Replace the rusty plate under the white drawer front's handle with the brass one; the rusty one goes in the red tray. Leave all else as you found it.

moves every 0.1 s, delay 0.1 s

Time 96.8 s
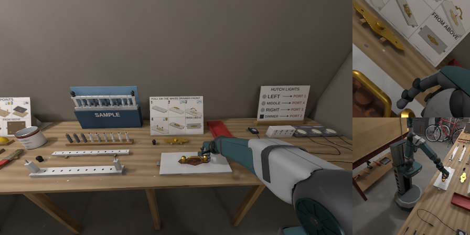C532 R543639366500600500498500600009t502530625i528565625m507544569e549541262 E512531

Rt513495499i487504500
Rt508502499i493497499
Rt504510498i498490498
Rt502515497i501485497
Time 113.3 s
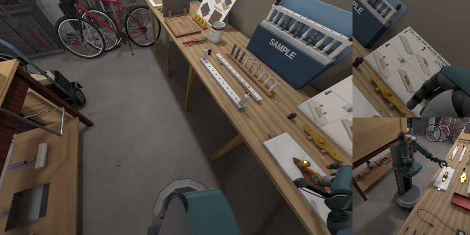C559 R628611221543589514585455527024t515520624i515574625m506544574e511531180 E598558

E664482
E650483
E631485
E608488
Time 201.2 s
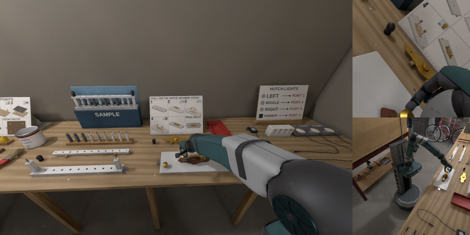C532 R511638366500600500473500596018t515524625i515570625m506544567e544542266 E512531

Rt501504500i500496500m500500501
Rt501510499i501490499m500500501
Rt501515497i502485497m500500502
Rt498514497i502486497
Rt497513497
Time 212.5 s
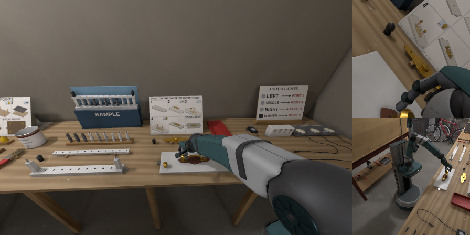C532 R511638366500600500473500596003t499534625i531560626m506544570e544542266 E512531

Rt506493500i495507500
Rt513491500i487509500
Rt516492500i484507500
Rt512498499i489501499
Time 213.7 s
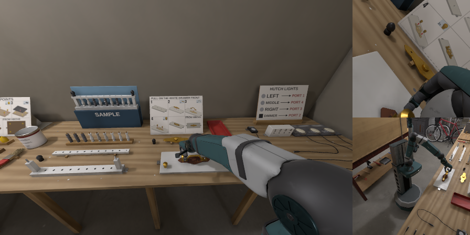C532 R511638366500600500473500596010t512529625i518564626m506544570e544542266 E512531

Rt496517497i504485496
Rt498517497i503485496
Rt501517497i501485496
Rt502516498
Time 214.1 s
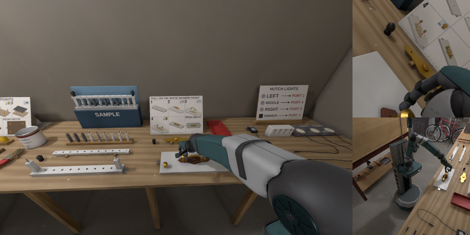C532 R511638366500600500473500596004t503533625i527560625m506544570e544542266 E512531

Rt496502500i504499500
Rt495499500i505502500
Rt497497500i503503500
Rt502494500i497506500
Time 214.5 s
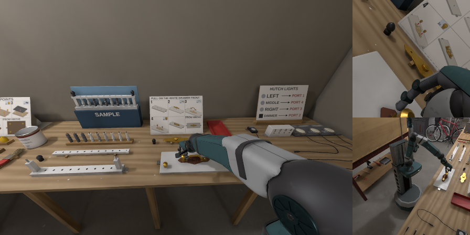C532 R511638366500600500473500596004t498533625i532560625m506544570e544542266 E512531

Rt510492500i490508500
Rt516492500i485508500
Rt514496499i487504500
Rt509502499i493497499
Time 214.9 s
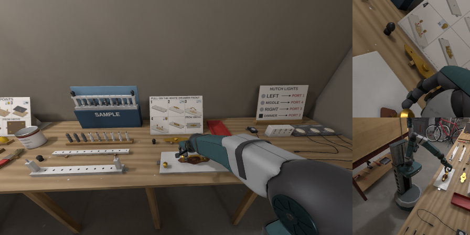C532 R511638366500600500473500596016t512526625i518569625m506544570e544542266 E512531

Rt504510498i498489498
Rt502514497i501485497
Rt498513497
Ri502487497
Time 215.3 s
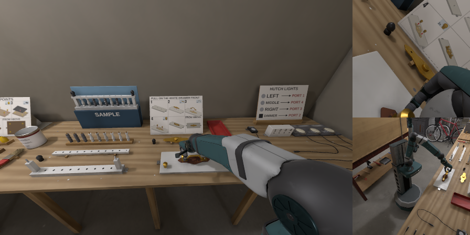C532 R511638366500600500473500596011t515529624i515565625m506544570e544542266 E512531

Rt497513497i504487497
Rt497514497
Rt496515497i505487496
Rt496516497i504486496
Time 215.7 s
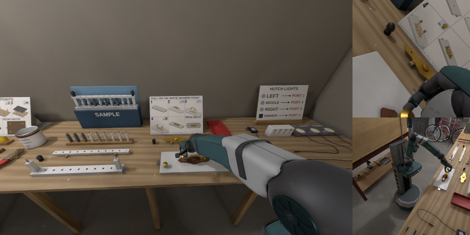C532 R511638366500600500473500596010t511529625i519564626m506544570e544542266 E512531

Rt498517497i504485496
Rt499517498i502485496
Rt501517498i500485496
Rt496503500i503498500
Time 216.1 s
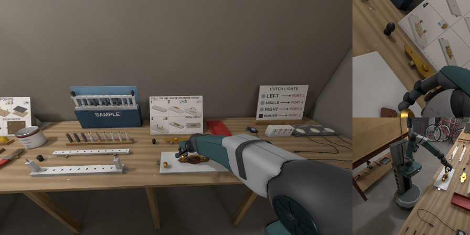C532 R511638366500600500473500596003t503534625i528559625m506544570e544542266 E512531

Rt495500500i504501500
Rt496498500i504503500
Rt500496500i500505500
Rt508493500i493508500
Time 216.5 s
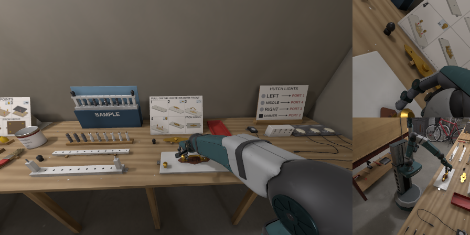C532 R511638366500600500473500596005t498533625i532561626m506544570e544542266 E512531

Rt514491500i486508500
Rt516493500i485506500
Rt511499499i490500499
Rt505507498i496492498
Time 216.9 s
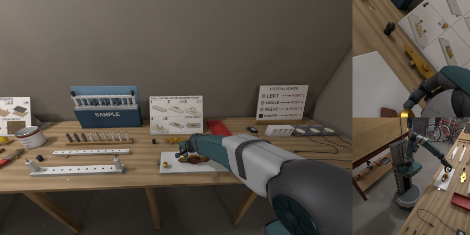C532 R511638366500600500473500596016t515526625i516569625m506544570e544542266 E512531

Rt502513497i501486497
Rt498514497i502486497
hold
Rt497513497i502488497
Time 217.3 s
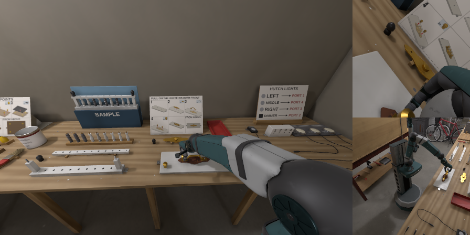C532 R511638366500600500473500596011t515529624i516565625m506544570e544542266 E512531

Rt497513497i504487497
Rt496514497i505487497
Rt496515497i505486496
Rt497517497i504486496
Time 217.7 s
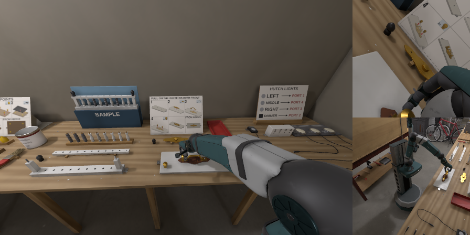C532 R511638366500600500473500596009t509530625i521563626m506544570e544542266 E512531

Ri502485496
Rt500517498
Rt496504500i503497500
Rt495502500i504500500
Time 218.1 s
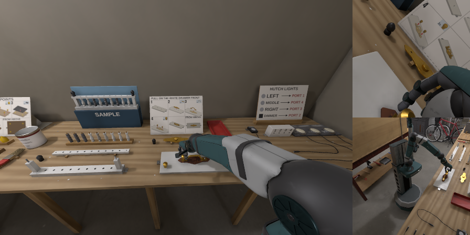C532 R511638366500600500473500596003t502534625i528559625m506544570e544542266 E512531

Rt495500500i505501500
Rt497498500i502503500
Rt504494500i496507500
Rt512492500i489508500
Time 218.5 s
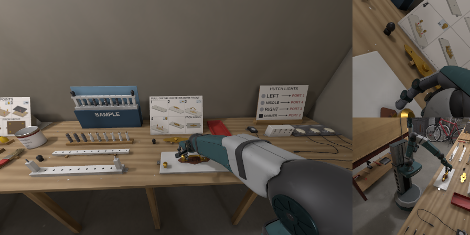C532 R511638366500600500473500596006t499532625i531562626m506544570e544542266 E512531

Rt517492500i485507500
Rt514496499i488502500
Rt508504498i494495499
Rt503512498i499488498
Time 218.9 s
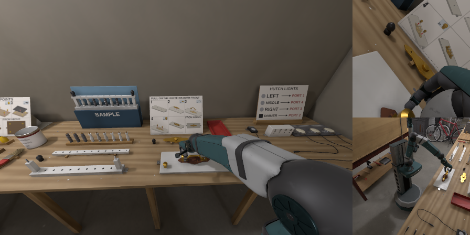C532 R511638366500600500473500596014t516527624i516568625m506544570e544542266 E512531

Rt501515497i501485497
Rt498513497
Rt497513497i502487497
Rt497513497i504487496
Rt496514497i505487496
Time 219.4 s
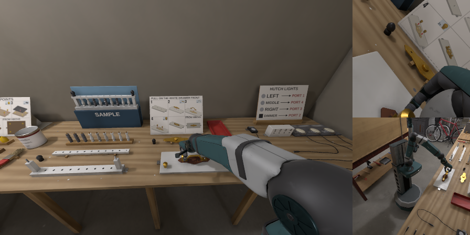C532 R511638366500600500473500596010t514529625i516564626m506544570e544542266 E512531

Rt496515497i505486496
Rt496516497i504486496
Rt498517497i503485496
Rt499517497i501485496
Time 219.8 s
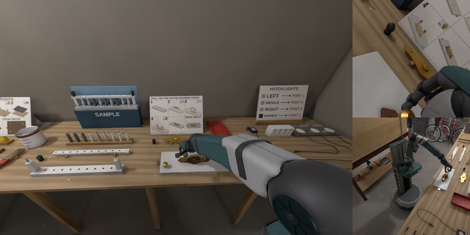C532 R511638366500600500473500596008t507531625i523562626m506544570e544542266 E512531

Rt501517498i499486496
Rt495503500i503498500
Rt494500500i505501500
Ri504502500
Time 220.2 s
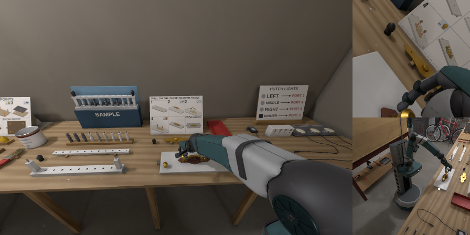C532 R511638366500600500473500596003t501534625i529559626m506544570e544542266 E512531

Rt501496500i499505500
Rt509492500i491508500
Rt515491500i485508500
Rt515493500i486506500
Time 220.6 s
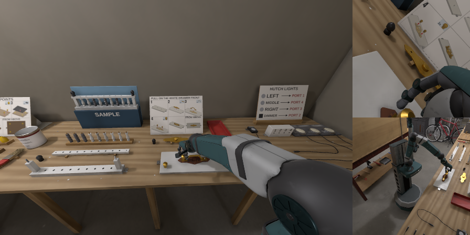C532 R511638366500600500473500596011t503529625i526565626m506544570e544542266 E512531

Rt510501499i492499499
Rt505509498i498491498
Rt502515497i501485497
Rt498513497i502486497
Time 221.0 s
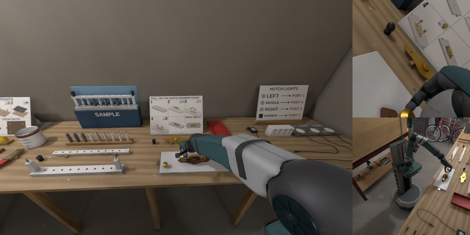C532 R511638366500600500473500596012t516528624i516565625m506544570e544542266 E512531

hold
Rt497513497i503487497
Rt497514497i504487497
Rt496515497i504487496
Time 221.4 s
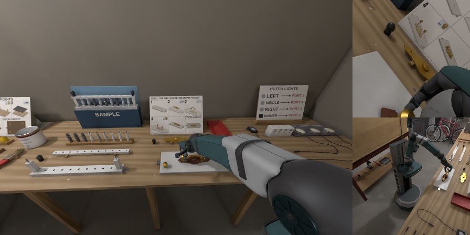C532 R511638366500600500473500596011t513529625i517564626m506544570e544542266 E512531

Rt496516497i504486496
Rt497517497i503485496
Rt499517497i502485496
Rt501517498i500485496
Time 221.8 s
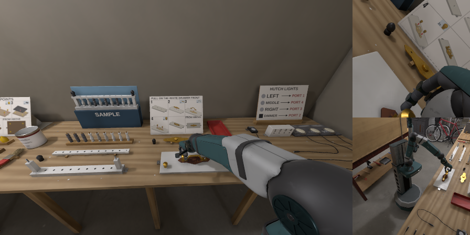C532 R511638366500600500473500596006t506532625i525561626m506544570e544542266 E512531

Rt496504500i503497500
Rt495501500i504500500
Rt495499500i505502500
Rt498497499i501504499
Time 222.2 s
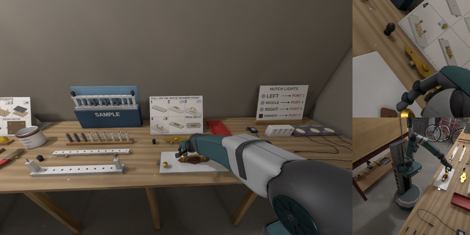C532 R511638366500600500473500596003t499533625i530559626m506544570e544542266 E512531

Rt506493500i495507500
Rt513491500i487509500
Rt516493500i484507500
Rt512498499i489501499
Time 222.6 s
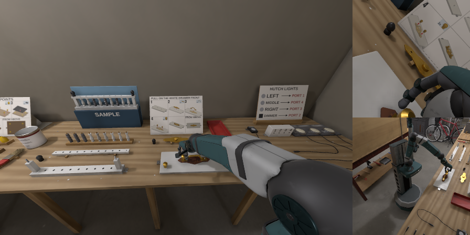C532 R511638366500600500473500596016t509526625i520569626m506544570e544542266 E512531

Rt507506499i495493499
Rt503513498i501487498
Rt501515497i501486497
Rt498513497i502487497
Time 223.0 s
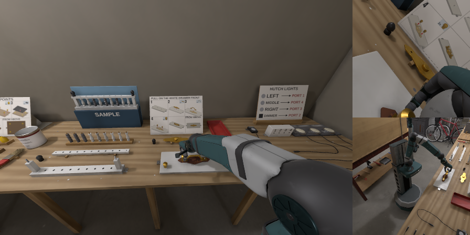C532 R511638366500600500473500596011t516529625i516565625m506544570e544542266 E512531

Rt497513497i502487497
Rt497513497i504487497
Rt497514497i505487496
Rt496515497i505486496
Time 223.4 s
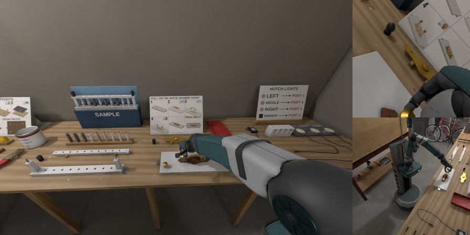C532 R511638366500600500473500596010t511529625i520564626m506544570e544542266 E512531

Rt496516497i504485496
Rt498517497i502485496
Rt500517498i501485496
hold
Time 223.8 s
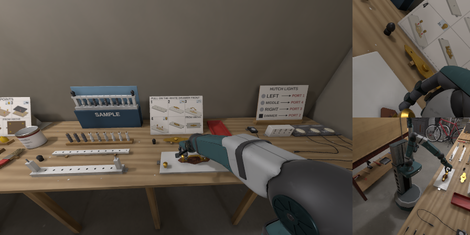C532 R511638366500600500473500596004t504533625i526560626m506544570e544542266 E512531

Rt503510500i500492498
Rt499503499i502498499
Rt495499499i504502500
Rt497497499i502504500
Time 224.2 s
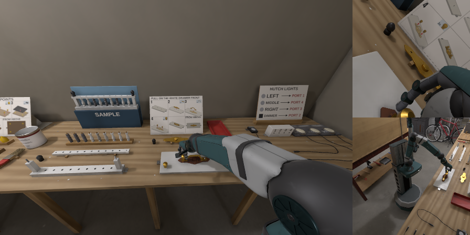C532 R511638366500600500473500596002t500535625i531559625m506544570e544542266 E512531

Rt502493500i496507500
Rt510491500i490509500
Rt514492500i486507500
Rt499501500i501499500
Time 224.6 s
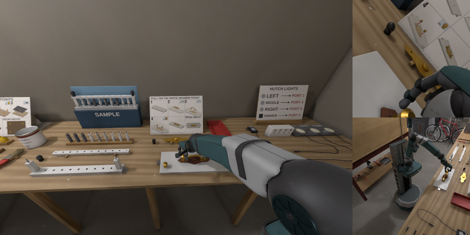C532 R511638366500600500473500596014t507527625i523568625m506544570e544542266 E512531

Rt500501500i500499500m500500502
Rt505498500i495501500m500499504
Rt510496500
hold
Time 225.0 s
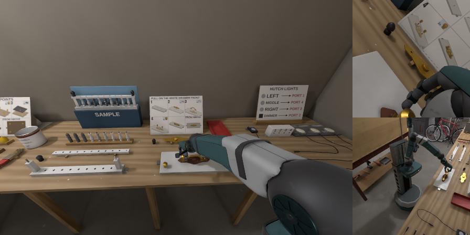C532 R511638366500600500473500596015t512526625i518568626m506543574e544542266 E512531

Rt503507500i497496500
Rt501507500
Rt500507500i499495500
Rt500503499i500498499
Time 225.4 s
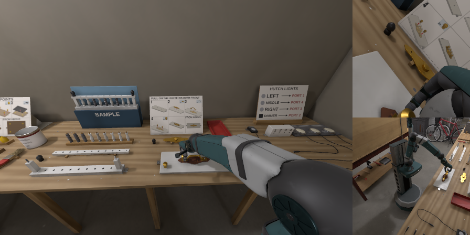C532 R511638366500600500473500596011t515528625i515566626m506543574e544542266 E512531

Rt501507498i501494499m500500499
Rt501511497i502491498m500500497
Rt501513496i502488497
Rm500500497
Ri501489497m500500497
Rm500500497
Rm500500497
hold
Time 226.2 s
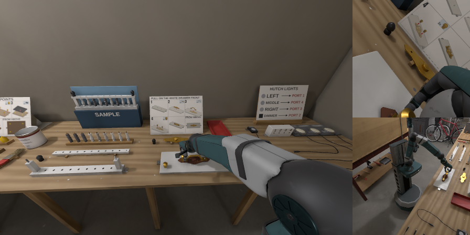C532 R511638366500600500473500596010t515529624i515565626m506543568e544542266 E512531

Rm500500497
hold
hold
Rm500500497
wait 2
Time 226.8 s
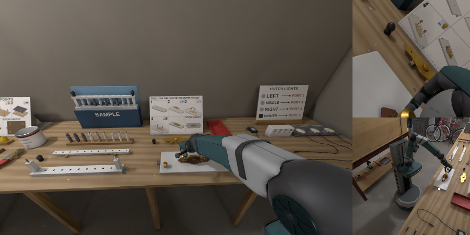C532 R511638366500600500473500596010t515529624i515565626m507544564e544542266 E512531

Rm500501499
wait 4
Rt501506498i501494498m500500501
Rt500496500i500504500m500500502
Rt500495500i500505500m500500503
Ri499504500m500500503
Rt501498500
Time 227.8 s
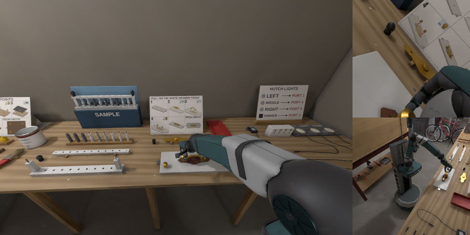C532 R511638366500600500473500596017t515525624i515569625m507544566e544542266 E512531

Rt502499500m500500502
Rt502501500i500499500
Rt501505500i501495500m500500502
Rt500511498i501489498
Rt500515497i502485497
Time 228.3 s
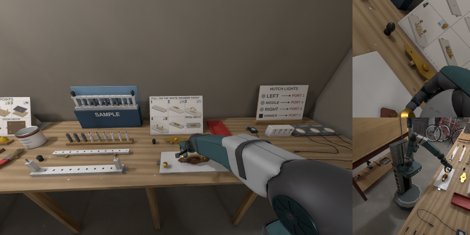C532 R511638366500600500473500596012t517528624i515566625m507544568e544542266 E512531

Rt497513497i502487497m500500501
hold
Rt496513497i503487497
Rt496514497i504487496
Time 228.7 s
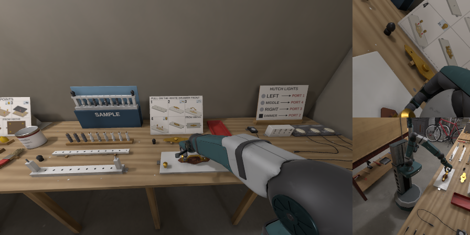C532 R511638366500600500473500596010t515529624i516564625m507544569e544542266 E512531

Rt495515497i505486496m500500501
Rt496516497i505486496
Rt497517497i504485496
Rt498517497
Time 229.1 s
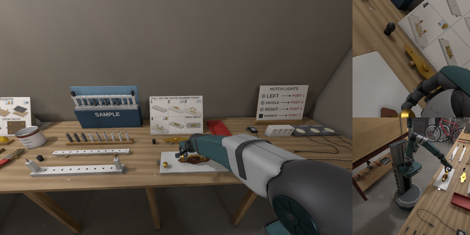C532 R511638366500600500473500596007t507531625i524562626m507544570e544542266 E512531

Ri500485496
Rt495503500i503498500
Rt494500500i504501500
Rt495499500i504503500
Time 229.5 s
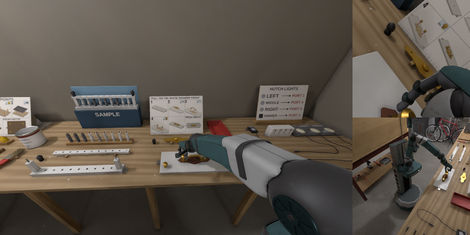C532 R511638366500600500473500596004t500533625i529560626m507544570e544542266 E512531

Rt500496500i500505500
Rt508493500i493508500
Rt515492500i486508500
Rt516494499i485505500
